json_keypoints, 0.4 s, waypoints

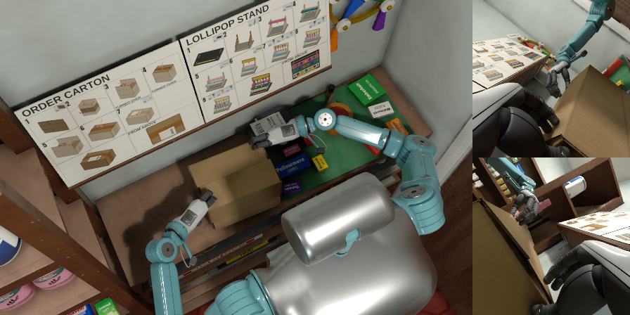R 494 -51 198, 36 55 -75, 2 80 60, 32, tips 15 22 124, 21 69 126, 4 70 125. L 392 183 196, 38 -46 -80, -32 75 -58, 31, tips 15 -23 124, 22 -70 125, 4 -69 125. Base. Camera -154 285 1648, 40 -16 -90, -46 -89 -5
{"right": {"points": [451.6, -116.8, 289.0, 493.8, -71.7, 182.9, 494.9, -29.6, 214.1], "thumb": [15.1, 22.1, 124.3], "index": [20.6, 68.9, 125.6], "middle": [3.8, 70.3, 125.2]}, "left": {"points": [346.8, 237.8, 292.7, 384.1, 201.8, 181.4, 400.6, 163.3, 211.3], "thumb": [14.6, -23.1, 124.3], "index": [21.8, -69.9, 125.1], "middle": [4.4, -69.1, 125.0]}, "base": [0.0, 0.0, 0.000]}

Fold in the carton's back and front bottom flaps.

{"right": {"points": [455.8, -116.4, 284.3, 496.5, -64.1, 182.4, 496.2, -34.0, 204.8], "thumb": [15.2, 26.1, 123.5], "index": [20.5, 67.0, 124.6]}, "left": {"points": [336.8, 233.6, 289.6, 373.7, 199.7, 177.5, 391.7, 161.4, 206.9], "thumb": [15.2, -22.4, 124.6], "index": [21.9, -70.2, 125.0], "middle": [4.4, -69.7, 126.0]}, "base": [-0.1, 0.1, 0.000]}
